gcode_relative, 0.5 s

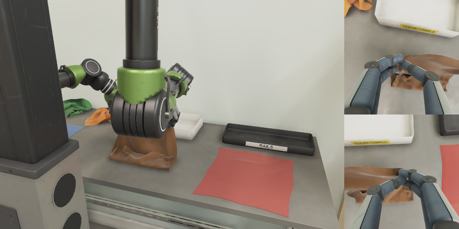R 456 -128 140, 46 -1 -89, 1 -100 2, 0, tips 0 2 139, 12 2 143, -12 2 143. L 462 60 139, 45 -2 -89, 2 -100 3, 0, tips 0 4 140, 12 -5 143, -12 -5 144. Base. Camera -478 -460 566, 88 30 -37, 32 -95 0

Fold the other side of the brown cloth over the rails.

T1 G91 G1 X-15.0 Y0.2 Z7.0 A-0.1 B-3.1 C0.0 S0.0
T2 G91 G1 X-16.2 Y0.7 Z7.2 A-0.4 B-2.6 C0.0 S0.0
